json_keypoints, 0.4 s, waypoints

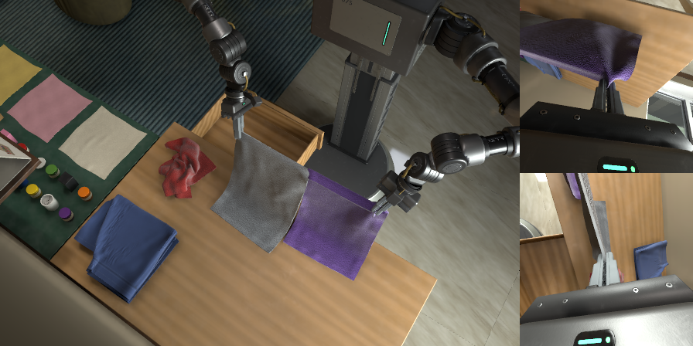R 559 -180 1142, 43 29 -86, 89 0 45, 3. L 558 305 1140, 42 -29 -86, 12 96 -26, 4. Base. Camera 1197 355 2482, -37 -27 -89, -54 84 -3
{"right": {"points": [507.6, -214.7, 1244.8, 549.0, -179.9, 1137.1, 569.4, -180.0, 1147.3]}, "left": {"points": [507.4, 339.3, 1243.7, 559.4, 316.1, 1137.4, 556.5, 293.1, 1143.6]}, "base": [0.0, 0.0, 0.000]}

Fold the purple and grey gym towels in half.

{"right": {"points": [507.6, -216.7, 1245.3, 550.2, -182.4, 1138.0, 568.1, -182.5, 1146.9]}, "left": {"points": [507.2, 340.9, 1243.7, 559.0, 318.2, 1137.3, 556.2, 296.1, 1143.2]}, "base": [-0.1, 0.0, 0.000]}
